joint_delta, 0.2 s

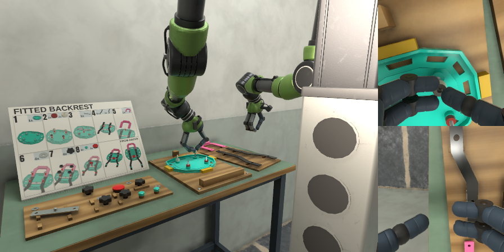R joints 12 -3 95 -41 -78 -107, 448 -381 116, 1 -5 -100, -14 99 -5, 24, tips 0 -21 129, 12 20 131, -12 20 131. L joints -25 26 46 49 -74 80, 513 -80 53, -4 -10 -99, -33 -94 11, 1, tips 0 9 129, 12 -10 131, -12 -9 131. Torso joints 813. Base. Camera -286 511 355, 81 -56 -19, -57 -82 0

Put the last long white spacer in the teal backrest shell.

R500500500500500500499t500500500i500500500m500500500 L499506479504511488499t500497498i500503499m500501500 B500500500
